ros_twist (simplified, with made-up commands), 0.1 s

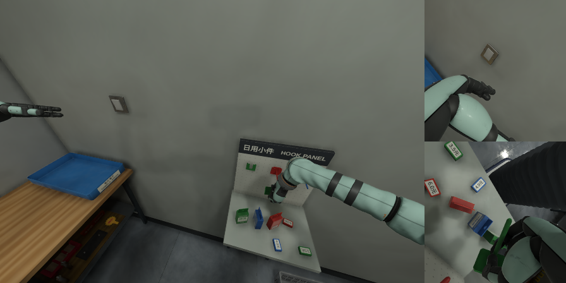R 517 -120 223, 65 28 -71, -76 14 -64, 0, tips 14 32 90, 16 46 92, 5 38 54. L 279 466 624, 67 -70 -26, -63 -72 30, 81, tips 13 10 103, 18 -89 104, 3 -89 105. Base. Camera 83 24 750, 80 21 -57, 26 -97 0

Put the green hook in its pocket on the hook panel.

right_twist: {linear: {x: 0.062, y: 0.087, z: 0.070}, angular: {x: 0.81, y: -0.06, z: -0.80}}
right_gripper: {position: 0.000}
right_thumb: {thumb_x: 0.000, thumb_y: 0.000, thumb_z: 0.000}
right_index: {index_x: 0.000, index_y: 0.000, index_z: 0.000}
right_middle: {middle_x: 0.000, middle_y: 0.000, middle_z: 0.000}
left_twist: {linear: {x: 0.000, y: 0.000, z: 0.000}, angular: {x: 0.00, y: 0.00, z: 0.00}}
left_gripper: {position: 0.081}
left_thumb: {thumb_x: 0.000, thumb_y: 0.000, thumb_z: 0.000}
left_index: {index_x: 0.000, index_y: 0.000, index_z: 0.000}
left_middle: {middle_x: 0.000, middle_y: 0.000, middle_z: 0.000}
cmd_vel: {linear: {x: 0.000, y: 0.000}, angular: {z: 0.00}}
